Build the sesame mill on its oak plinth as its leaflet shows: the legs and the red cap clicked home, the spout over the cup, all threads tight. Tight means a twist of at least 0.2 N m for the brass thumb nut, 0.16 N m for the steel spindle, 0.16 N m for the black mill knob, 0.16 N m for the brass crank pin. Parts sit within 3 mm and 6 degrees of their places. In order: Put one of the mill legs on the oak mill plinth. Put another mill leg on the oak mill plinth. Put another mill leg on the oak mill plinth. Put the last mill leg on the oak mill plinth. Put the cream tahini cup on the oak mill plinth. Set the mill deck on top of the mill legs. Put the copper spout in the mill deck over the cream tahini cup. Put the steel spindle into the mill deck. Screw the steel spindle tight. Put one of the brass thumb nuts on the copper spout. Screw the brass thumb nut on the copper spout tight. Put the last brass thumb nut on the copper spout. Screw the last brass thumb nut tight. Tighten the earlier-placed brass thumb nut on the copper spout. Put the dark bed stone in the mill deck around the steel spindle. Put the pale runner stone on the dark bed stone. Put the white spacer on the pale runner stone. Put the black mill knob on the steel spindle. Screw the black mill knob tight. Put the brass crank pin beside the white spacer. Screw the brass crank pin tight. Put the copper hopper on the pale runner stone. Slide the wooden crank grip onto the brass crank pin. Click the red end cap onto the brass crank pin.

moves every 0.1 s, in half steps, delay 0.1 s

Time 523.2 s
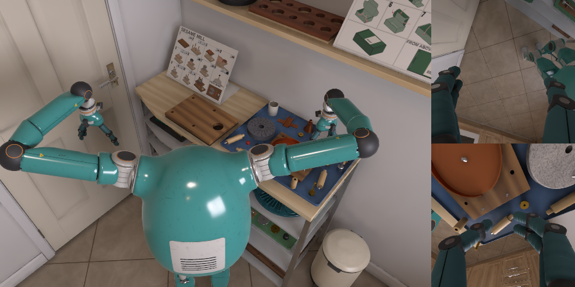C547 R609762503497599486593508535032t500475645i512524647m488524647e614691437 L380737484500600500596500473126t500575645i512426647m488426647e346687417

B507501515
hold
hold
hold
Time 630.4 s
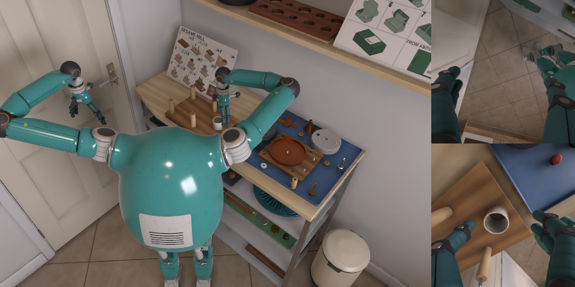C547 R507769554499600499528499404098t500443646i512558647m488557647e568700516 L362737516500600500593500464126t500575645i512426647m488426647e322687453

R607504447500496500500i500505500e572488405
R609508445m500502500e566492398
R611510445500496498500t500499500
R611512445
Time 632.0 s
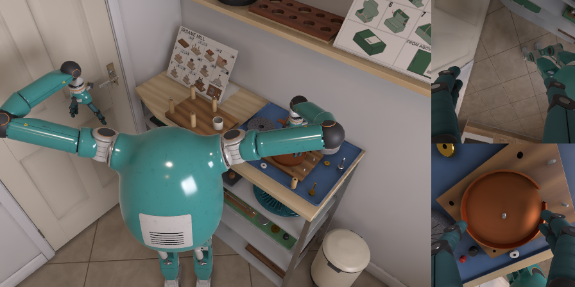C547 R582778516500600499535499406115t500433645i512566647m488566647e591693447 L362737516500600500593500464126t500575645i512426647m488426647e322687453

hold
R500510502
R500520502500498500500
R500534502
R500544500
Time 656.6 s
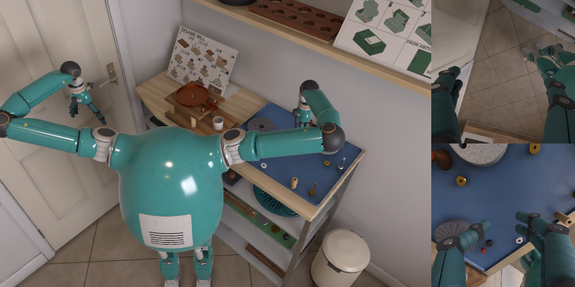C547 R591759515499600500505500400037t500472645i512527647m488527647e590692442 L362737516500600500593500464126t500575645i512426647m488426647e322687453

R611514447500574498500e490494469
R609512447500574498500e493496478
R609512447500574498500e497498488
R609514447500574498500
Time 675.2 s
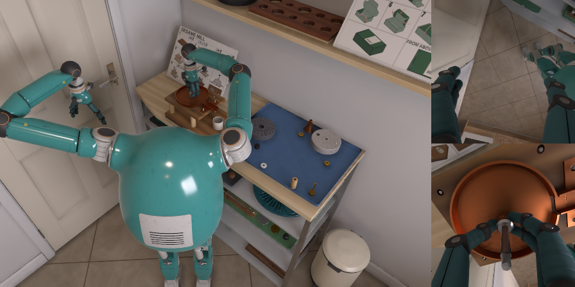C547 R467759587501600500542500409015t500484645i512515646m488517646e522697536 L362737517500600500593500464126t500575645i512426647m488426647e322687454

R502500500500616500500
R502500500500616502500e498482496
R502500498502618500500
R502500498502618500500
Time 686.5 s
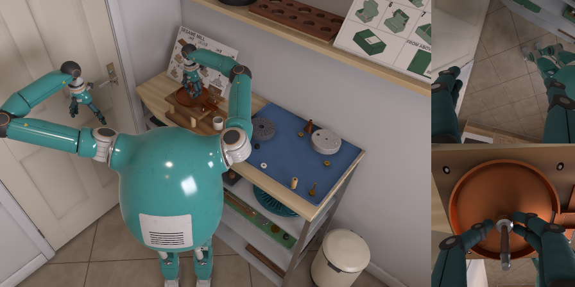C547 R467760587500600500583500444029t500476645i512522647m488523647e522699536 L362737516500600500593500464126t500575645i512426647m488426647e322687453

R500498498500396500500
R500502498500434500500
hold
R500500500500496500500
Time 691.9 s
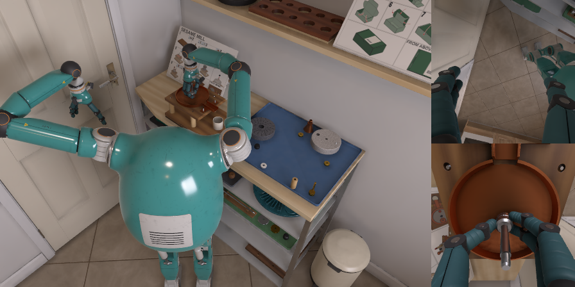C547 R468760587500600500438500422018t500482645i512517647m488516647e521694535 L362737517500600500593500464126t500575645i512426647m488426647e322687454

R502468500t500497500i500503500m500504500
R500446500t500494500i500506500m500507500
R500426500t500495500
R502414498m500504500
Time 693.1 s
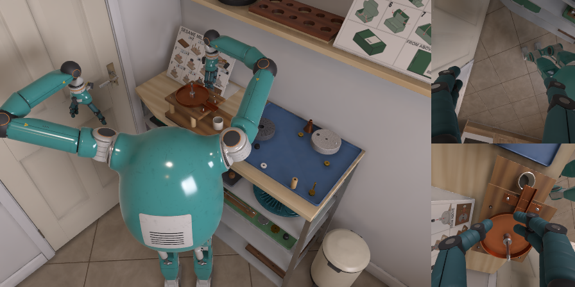C547 R495740579500600500471500404032t500475645i512524646m488524647e545684526 L362737516500600500593500464126t500575645i512426647m488426647e322687453

R612542467500454498500e591520450
R612542467500456498500e583516445
R612544467500456500500e578518439
R614544467498456500500
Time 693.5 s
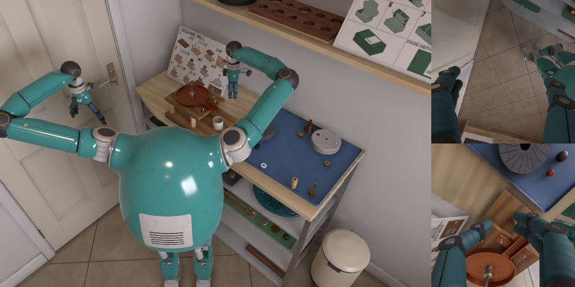C547 R520749571500600500504500400032t500475645i512524646m488524647e565689515 L362737516500600500593500464126t500575645i512426647m488426647e322687453

R614542467498456500500
R612544467500454500500
R612544467500454500500
R614542467500456498500
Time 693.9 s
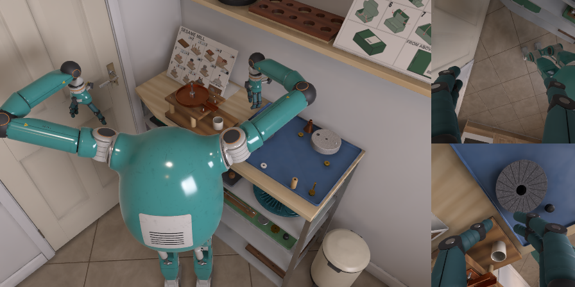C547 R544759564500600500536500407032t500475645i512524646m488524647e579694501 L362737516500600500593500464126t500575645i512426647m488426647e322687453

R612542467500456498500
R612542467500454500500
R612542467500454500500
R614542467500454500500
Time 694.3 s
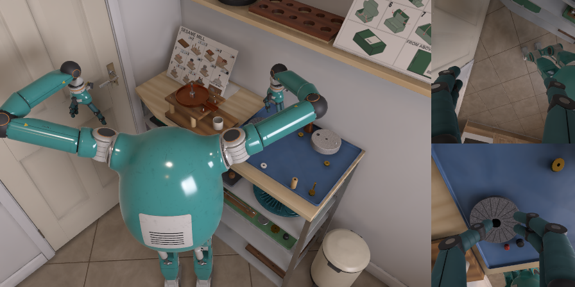C547 R568768557500600500565500424032t500475645i512524646m488524647e587697487 L362737516500600500593500464126t500575645i512426647m488426647e322687453

R612544467500454500500
R610542467500456500500
R602538469502460500500e509502477
R579528477502468498500
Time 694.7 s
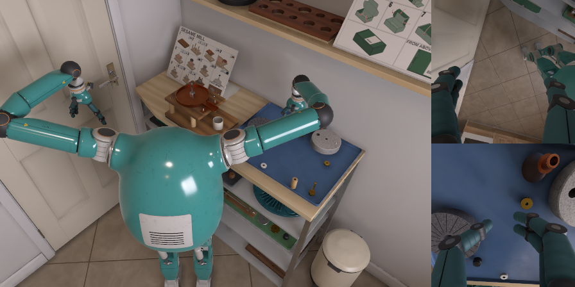C547 R592777550499600500586500448032t500475645i512524646m488524647e591700478 L362737516500600500593500464126t500575645i512426647m488426647e322687453

R549518485502478498500
R524510492
R508502497
hold
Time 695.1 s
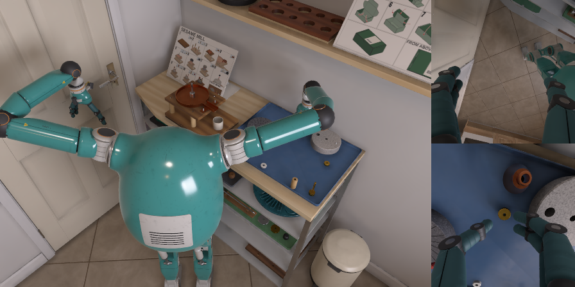C547 R602781547500600501592500460032t500475645i512524646m488524647e592700476 L362737516500600500593500464126t500575645i512426647m488426647e322687453

hold
R498510502
R500522502
R500536500
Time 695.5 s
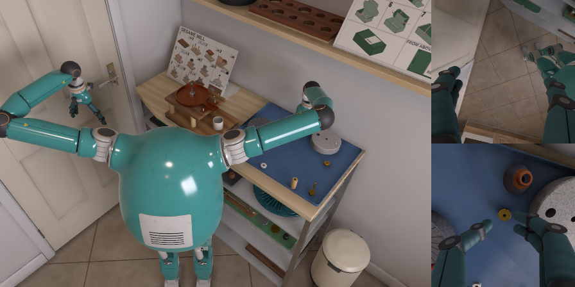C547 R601782547500600501592500460032t500475645i512524646m488524647e592700476 L362737516500600500593500464126t500575645i512426647m488426647e322687453

R500542498
R500536500
R500524500
hold
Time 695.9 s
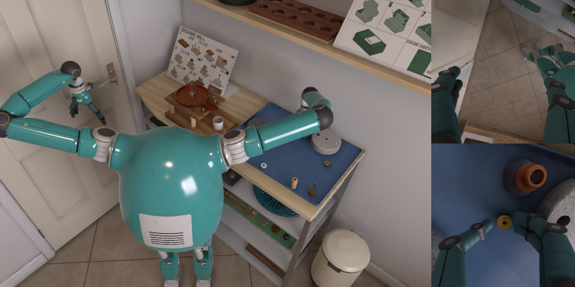C547 R602790547500600500592500460032t500475645i512524646m488524647e592703478 L362737516500600500593500464126t500575645i512426647m488426647e322687453

hold
R500500500
hold
Rt500504500i500497500m500495500
Ri500496500
Rt500505500m500495500
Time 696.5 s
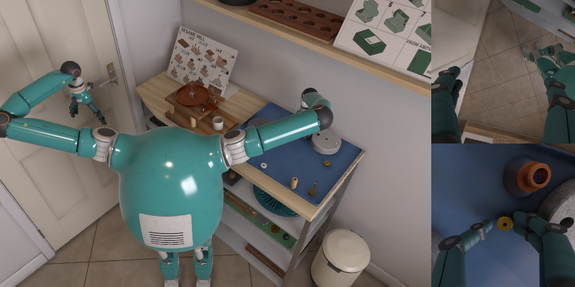C547 R601791547500600501592500460031t500475645i512524646m488523647e592703478 L362737516500600500593500464126t500575645i512426647m488426647e322687453

Rt500504500i500496500m500495500
Rt500504500i500496500m500494500
Rt500504500i500496500
Rt500499500i500496500m500499499
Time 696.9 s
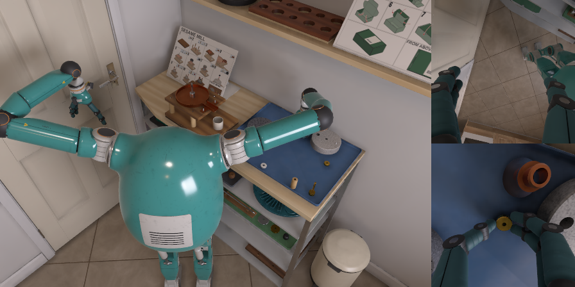C547 R601791547500600501592500460021t500481645i512519646m488518647e592703478 L362737516500600500593500464126t500575645i512426647m488426647e322687453

Rt500501500i500501500m500498499
Rt500506498i500497499m500494498
Rt500513496i500494498m500490497
R500498500i500493498
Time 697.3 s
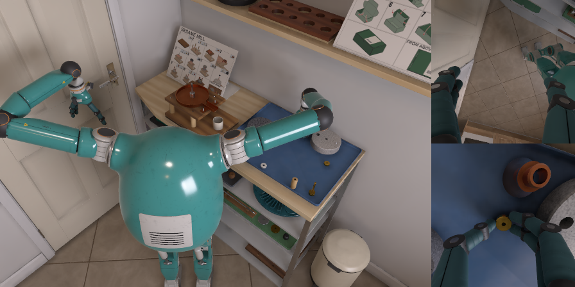C547 R601791547500600501592500460020t500481646i512518646m488517647e592703478 L362737516500600500593500464126t500575645i512426647m488426647e322687453

R500486500t500511496i500492498m500490497
R496472502500496500500
R476454506500484500500
R453444511498468500500
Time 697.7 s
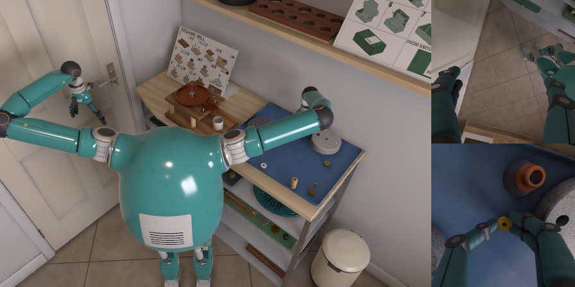C547 R601788547500600501592500461017t500483645i512517646m488516647e592702478 L362737516500600500593500464126t500575645i512426647m488426647e322687453

R421446521498448500500
R396454529500432500500
R382460532500422500500
R380462530500420500500e485488541
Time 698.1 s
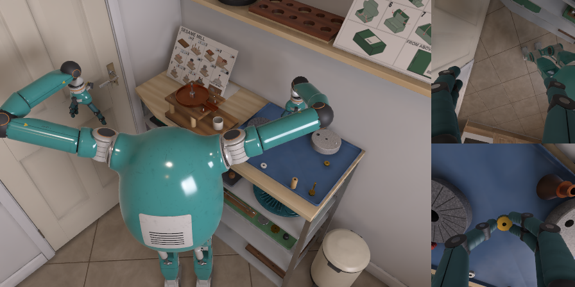C547 R586777551500600501600500496017t500483645i512516646m488516647e591700479 L362737516500600500593500464126t500575645i512426647m488426647e322687453

R380462532500420500500
R380460532498420500500
R380460532498420502500
R380464532500420502500
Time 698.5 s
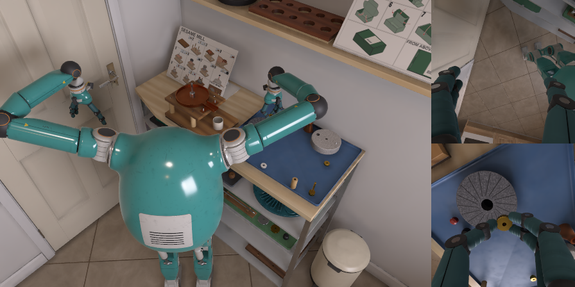C547 R560768558501600500585499553017t500483645i512516646m488516647e587698489 L362737516500600500593500464126t500575645i512426647m488426647e322687453

R380462532500420500500e454488571
R378462532500418500500
R378462532500420502500
R380464530498420502500
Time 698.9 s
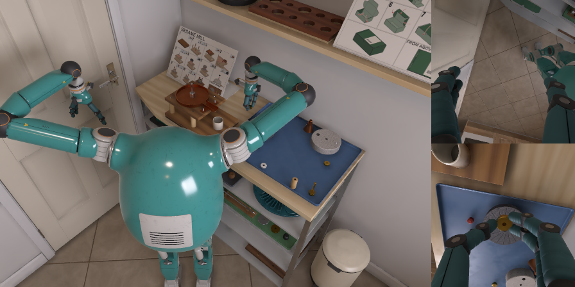C547 R534760565500600501540499592017t500483645i512516646m488516647e578696504 L362737516500600500593500464126t500575645i512426647m488426647e322687453

R380460532500420500500
R382464532500422500500
R397480527500432500500e425494555
R419498521500444502500e438498540
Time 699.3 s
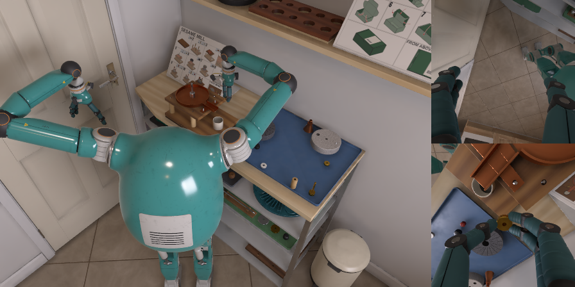C547 R508752572500600500482500598017t500483645i512516646m488516647e562695520 L362737516500600500593500464126t500575645i512426647m488426647e322687454

R451512513500466502500e463506524
R480518505502486500500
R496516502502496500500
R500504500
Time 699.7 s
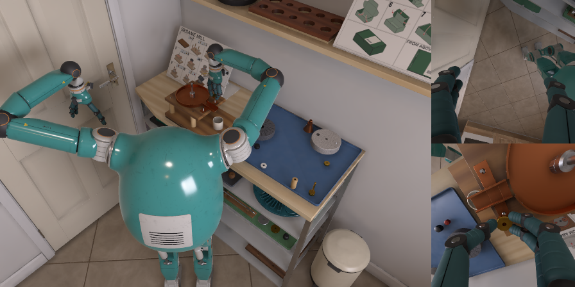C547 R496754575500600500455500589017t500483645i512516646m488516647e553696526 L362737516500600500593500464126t500575645i512426647m488426647e322687454

hold
R500500500
hold
R500504500
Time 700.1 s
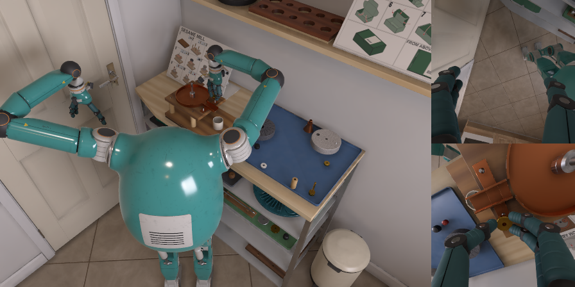C547 R496754575500600500455500589017t500483645i512516646m488516647e553696526 L362737516500600500593500464126t500575645i512426647m488426647e322687453

R500506500
R502510498
R502510498
R500512500
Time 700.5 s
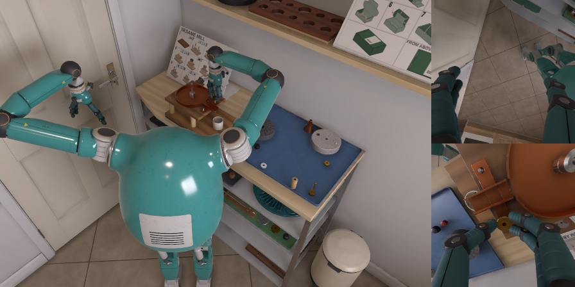C547 R496756574500600500455499589017t500483645i512516646m488516647e554697526 L362737516500600500593500464126t500575645i512426647m488426647e322687453

R500510500
R500510500
R500510500
R500510500
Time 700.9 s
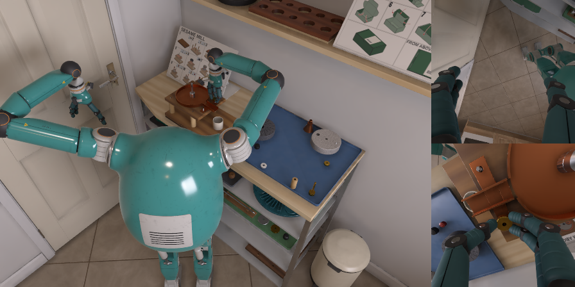C547 R496758575500600500455500589017t500483645i512516646m488516647e554698526 L362737516500600500593500464126t500575645i512426647m488426647e322687453

R500508500
hold
hold
R500504500498548500500t500517493i500487495m500485495
R500504500498594500500t500525487i500481491m500478491
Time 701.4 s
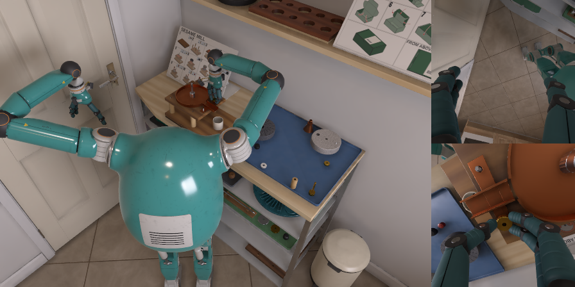C547 R496759574500600501455499589017t500483645i512516646m488516647e554699526 L362737516500600500593500464126t500575645i512426647m488426647e322687453

R500504500500614500500t500528485i500479490m500476490
R500502500500616500500i500479490e496484498
R500502500500616500500i500480491m500476489
R500502500500616500500
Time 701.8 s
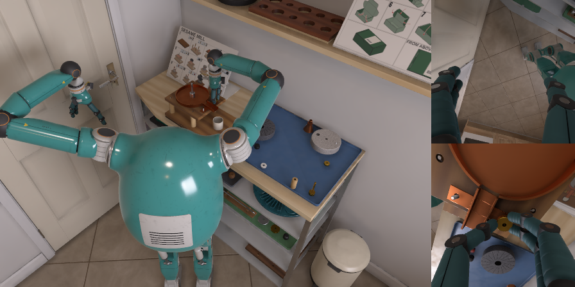C547 R496759574500600500528500596015t500484645i512515645m488516647e553697526 L362737516500600500593500464126t500575645i512426647m488426647e322687454

R500502500500616500500
R500502500498614500500e494486498
R500502500498614500500
R500502500500614500500
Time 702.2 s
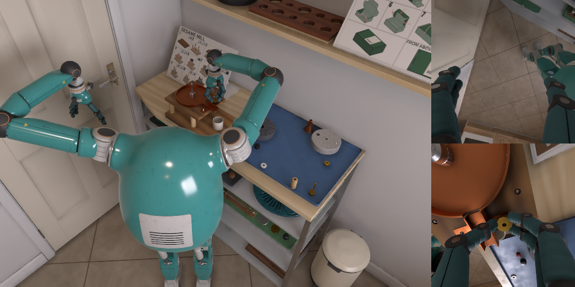C547 R496759575500600500591500543014t500484645i512515645m488516647e552694526 L362737516500600500593500464126t500575645i512426647m488426647e322687453

R500502500500614500500
R500502500500616500500e494482496
R500502500500616500500
R500502498500614500500
